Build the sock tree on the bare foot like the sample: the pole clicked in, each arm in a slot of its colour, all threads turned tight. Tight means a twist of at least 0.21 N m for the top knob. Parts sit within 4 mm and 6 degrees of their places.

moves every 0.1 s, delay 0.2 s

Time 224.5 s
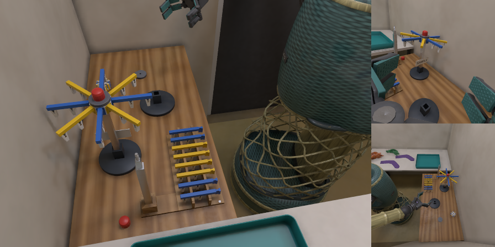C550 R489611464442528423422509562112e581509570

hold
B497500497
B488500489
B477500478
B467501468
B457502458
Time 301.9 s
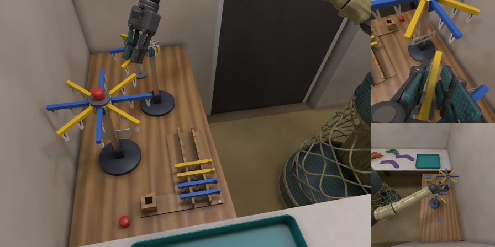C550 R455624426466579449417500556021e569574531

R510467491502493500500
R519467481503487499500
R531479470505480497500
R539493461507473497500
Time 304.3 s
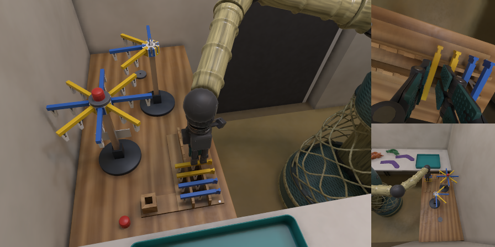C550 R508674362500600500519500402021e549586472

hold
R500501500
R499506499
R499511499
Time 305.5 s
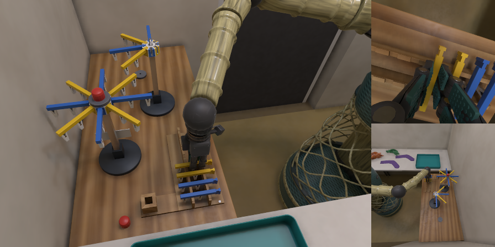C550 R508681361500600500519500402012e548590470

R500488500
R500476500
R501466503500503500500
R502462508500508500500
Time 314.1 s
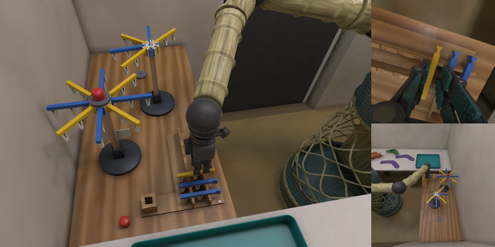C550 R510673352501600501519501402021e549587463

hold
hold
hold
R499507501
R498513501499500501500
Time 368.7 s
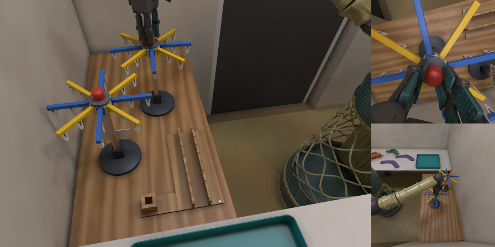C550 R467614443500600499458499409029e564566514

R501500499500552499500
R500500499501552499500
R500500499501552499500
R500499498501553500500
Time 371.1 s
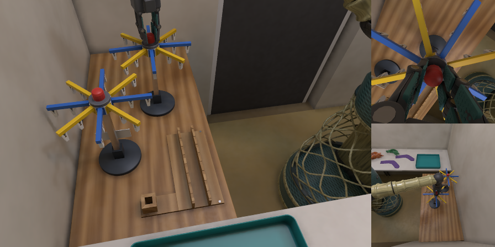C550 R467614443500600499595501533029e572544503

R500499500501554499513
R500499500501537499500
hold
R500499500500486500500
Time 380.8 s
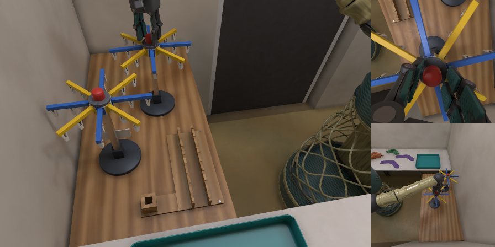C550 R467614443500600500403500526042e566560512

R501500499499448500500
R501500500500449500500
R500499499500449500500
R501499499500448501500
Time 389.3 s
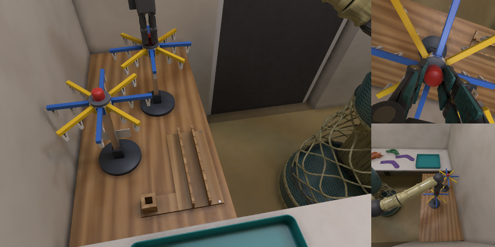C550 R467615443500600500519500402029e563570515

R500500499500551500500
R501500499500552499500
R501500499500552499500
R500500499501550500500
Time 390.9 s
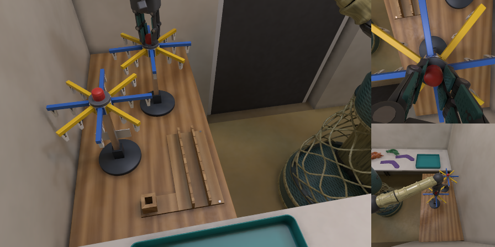C550 R467615443500600500407500536029e566560513

R499499499500522500500
R499499499500518500500e502493496
R499499499500517501500
R499499499500517501500
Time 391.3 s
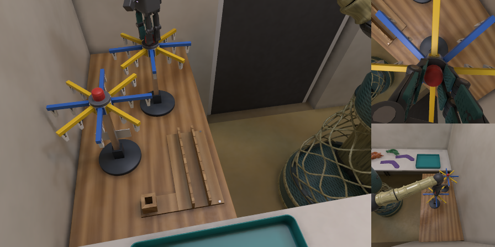C550 R467615443500600500437501578029e567557511

R499499499500520500500
R499499499500533500500
R499499499500546500500
R499499499501551500500
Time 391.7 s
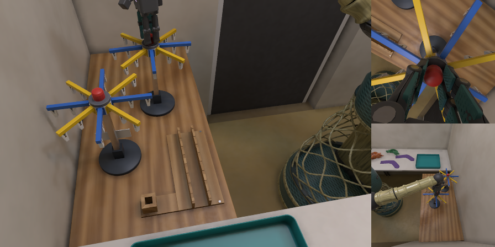C550 R468615443500600500461501592029e568555510

R499499499501552500500
R499499500501553500500
R499499500501553500500
R499499500501552500500
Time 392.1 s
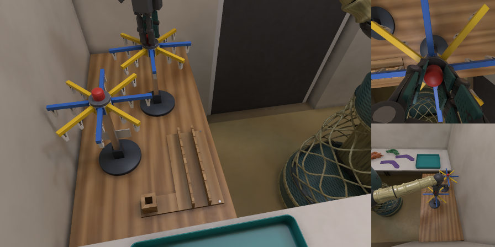C550 R467615443500600499533501594029e569551507

R499499500501552499500
R499499500501553499500
R500499500501554499500
R500499500501555499500e505484482
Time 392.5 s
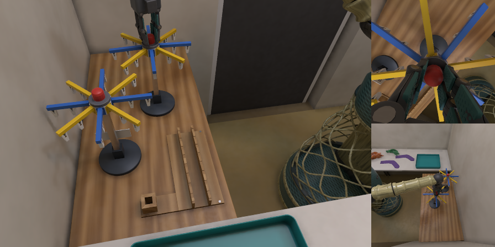C550 R467615443500600499591501542029e571545504

R500499500501554499513
R500499500501537499500
hold
R500499500500486500500
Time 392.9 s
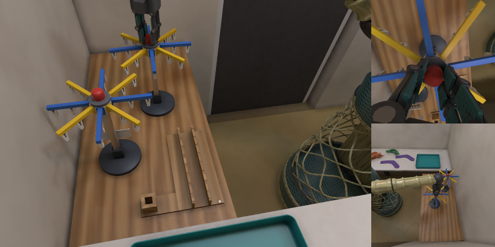C550 R467615443499600499592500461036e574539497

R501500499500462500500
R501500500500450500500
R500500500500446500500
R500500500500446500500
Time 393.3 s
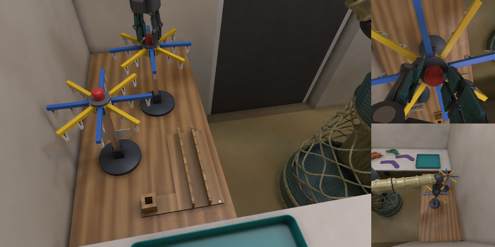C550 R467615443500600500597500475042e573540498

R501500499500447500500
R501500499499448500500
R501499499499448501500
R500499500500448501500
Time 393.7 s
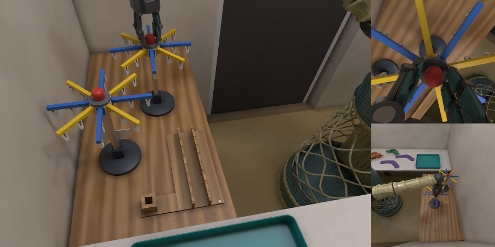C550 R467615443500600500584500554042e571546504

R500500500500448500500
R500500499500448500500
R501500500500448500500
R501500500500448500500
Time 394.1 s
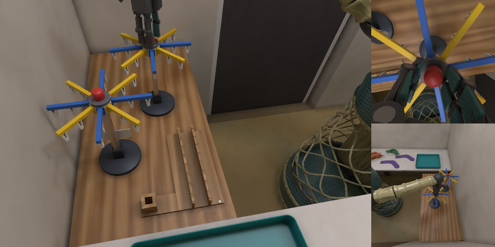C550 R467615443500600500520500598042e569552508

R501499499499448500500
R501500499499449500500e498507504
R500500500500449501500
R501499499500448501500
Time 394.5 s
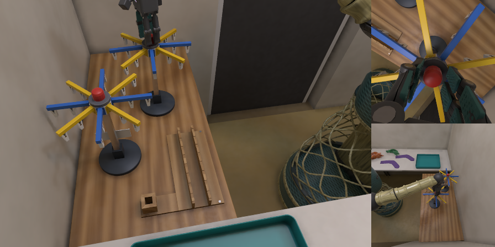C550 R467615443500600500452500588042e567557511

R501499499500448500500
R500500500500448500500
R500500500500448500500
R501500499499448500500
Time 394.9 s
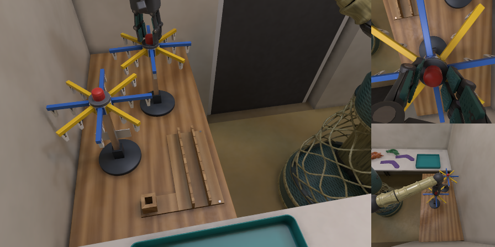C550 R467615443500600500402500518042e566560512

R501500499499448500500
R500499499500448501500
R500499499500448501500
R501500499500448500500
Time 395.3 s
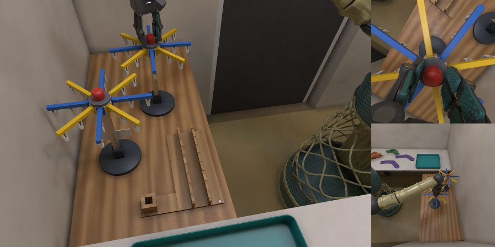C550 R467615443500600499418500442042e565565514

R501500500500449500500
R500500500500450500500
R501499500500462500500e497510502
R501499499500482500500
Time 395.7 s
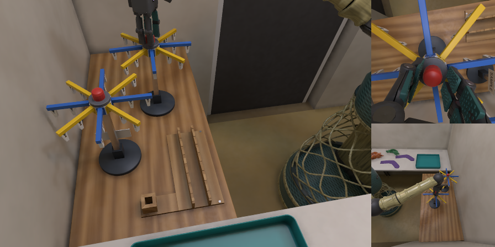C550 R467615443500600500484500401042e564568515

hold
hold
hold
hold
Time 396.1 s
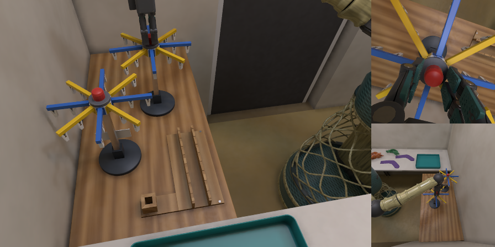C550 R467615443500600500519500402042e563570516

R500500499500500500482
hold
R501499499
hold
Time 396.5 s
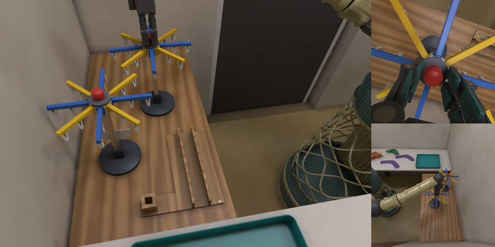C550 R467615443500600500518500402042e563570515

hold
R501499499500500500494
R501499499500512500500e502493499
R501499500500533500500
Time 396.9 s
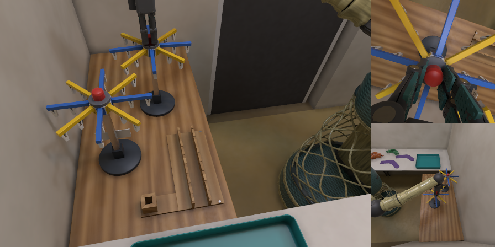C550 R467615443500600500519499402029e563570515

R501499500501547500500
R501499499501551500500
R501499499500552500500
R501499499500552500500
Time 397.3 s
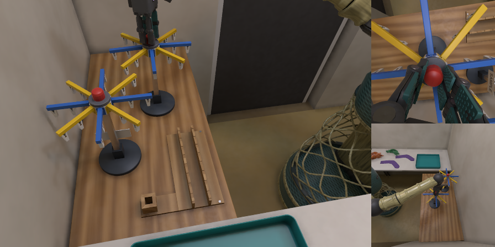C550 R467615443500600500476499403029e564567515

R500499499500552499500
R500499499500552499500
R501499499500552500500
R500499498501552500500
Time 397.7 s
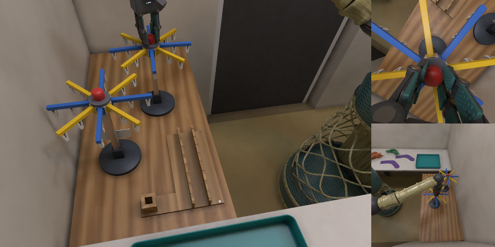C550 R467615443500600499409500458029e565564514

R500499498501550499500
R500499498500538500500
R500499499500524500500
R500499499500518500500
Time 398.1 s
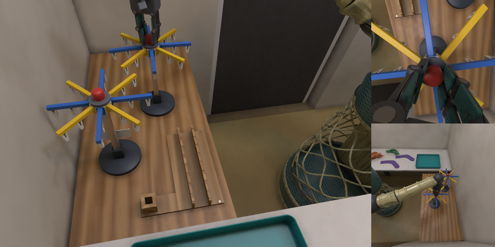C550 R467615443500600500405500531029e566561513

R499499499500517500500
R499499498499517500500
R499499498499517500500
R500499499500517500500
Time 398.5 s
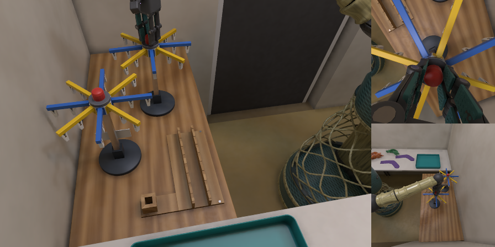C550 R467615443500600500418500557029e566559512

R500499499500517500500
R499499499500517500500
R499499499500517500500
R499499499500517500500
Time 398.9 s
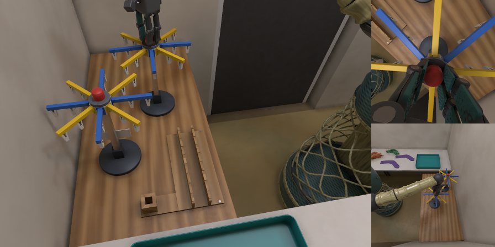C550 R467615443500600500436500577029e567558511

R499499499500517500500
R499499499500517500500
R499499499500517501500
R499499499500517501500
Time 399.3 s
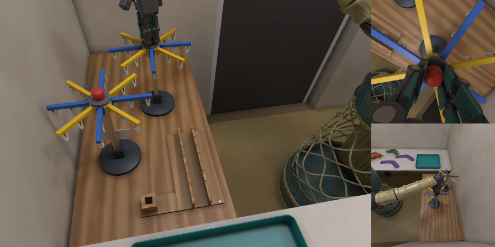C550 R467615443501600500458500591029e567556511

R499499499500517500500
R499499499500518500500e502493495
R499499499500518501500
R499499499500519501500
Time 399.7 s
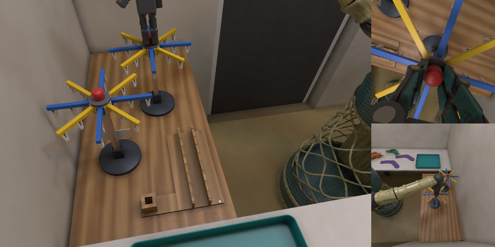C550 R467615443501600500483500599029e568555510

R499499499500532500500
R499499499500544500500
R499499499500538500500
R499499500500525500500
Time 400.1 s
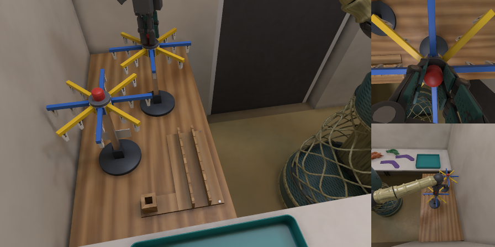C550 R468615443500600499525500597029e569552508

R499498500501519500500
R499498500501517500500
R499498499500517500500
R499498499500518500500
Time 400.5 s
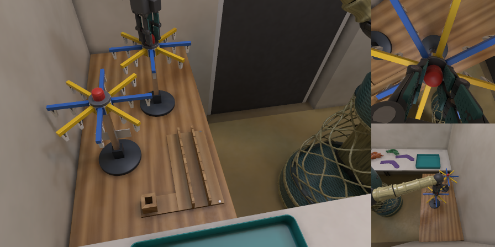C550 R467615443500600499560500580029e570549506

R499498500501528500500
R499498500501542500500
R501499499500486500500
hold
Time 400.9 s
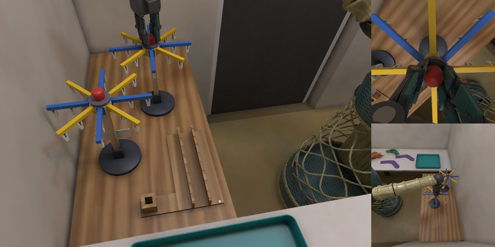C550 R467615443501600499585500552029e571547504

hold
hold
hold
R500500499500504500490
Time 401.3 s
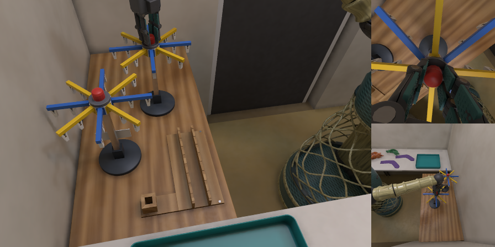C550 R467615443501600500574500568028e570548505

R500500499500509500500
R501499499500511500500
R500499499500510500500
R500499499500507500500
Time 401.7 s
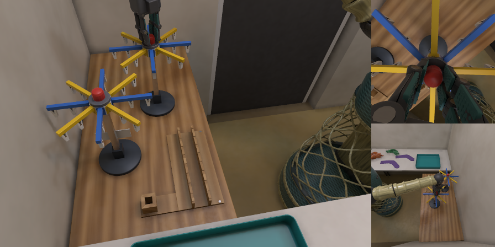C550 R467615443501600500578500562028e570548505

hold
hold
R501499499500502500516
hold
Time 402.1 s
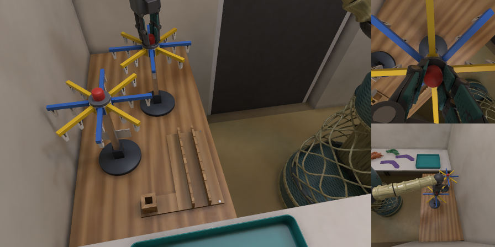C550 R467615443501600500582500557028e570547504

hold
hold
R500499500500501500516
R500494499
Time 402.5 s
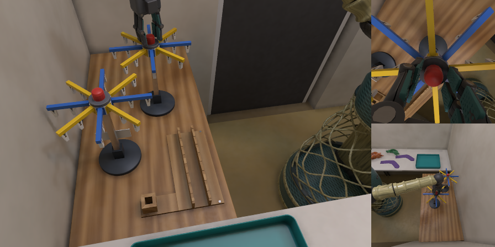C550 R467615442501600500583500556044e570547504

R501488499
R505478499
R510470499
R522468498
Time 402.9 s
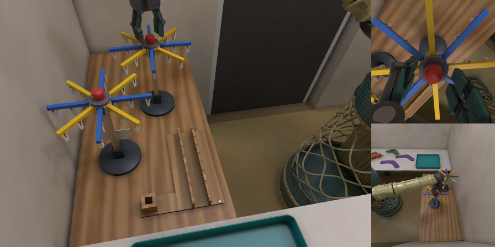C550 R468612443501600500583499556060e571546504

R533471497
R536474497
R533478498
R524486498
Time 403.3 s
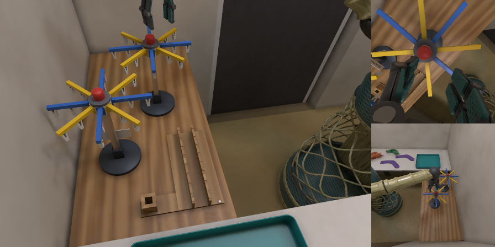C550 R478599442500600500583500556060e577539508

R514492499
R506497499
hold
hold
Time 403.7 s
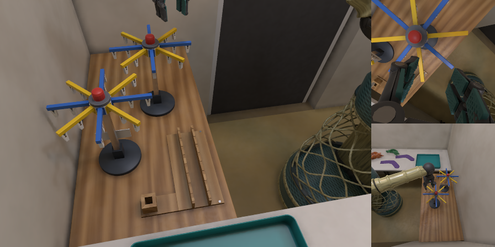C550 R487593441500600500583500555060e584534514

hold
hold
hold
hold
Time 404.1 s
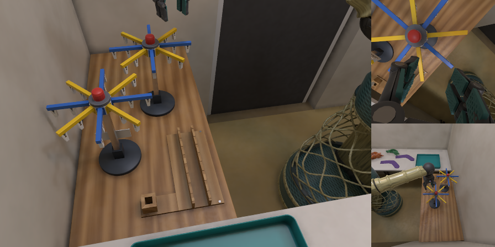C550 R487593441501600500583500555060e584534514

R501499500
hold
hold
hold
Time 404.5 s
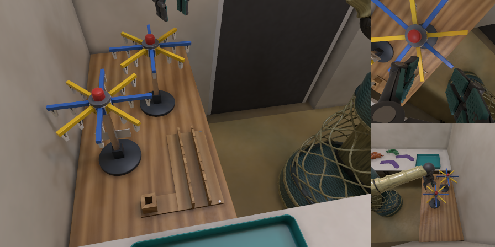C550 R487593441501600500583500555060e584534514

done
